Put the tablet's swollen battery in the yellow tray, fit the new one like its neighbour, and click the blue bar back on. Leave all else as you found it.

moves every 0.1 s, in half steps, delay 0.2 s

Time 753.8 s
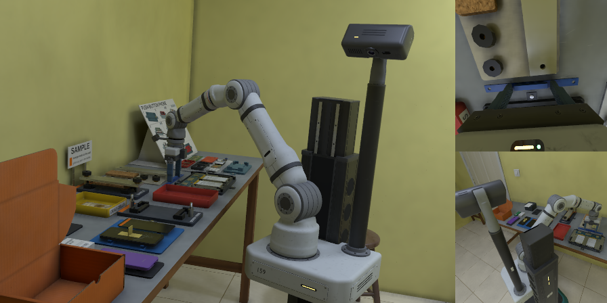C511 R454627721500600499524501597080e513534658

R500500500500500500460
R500500500500500500460
R500500500500500500460
R500500500500500500490
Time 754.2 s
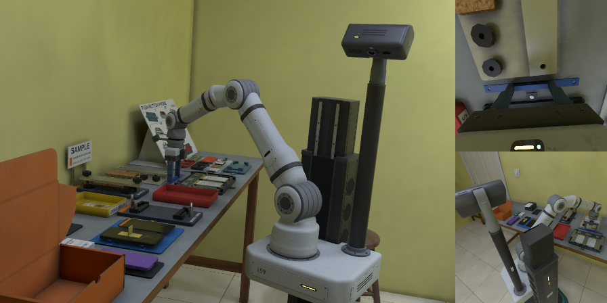C511 R454627720500600499524501597070e513534658

R500500500500500500490
R500500500500500500490
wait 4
R500480500
R503458498
R518440494
R538438491
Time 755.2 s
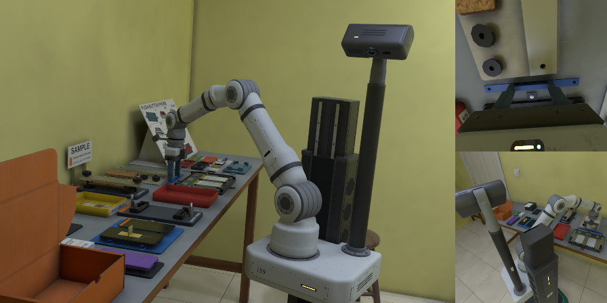C511 R454626721500600499524501597069e514534658

R565452485
R582472482
R581488480
R571498483
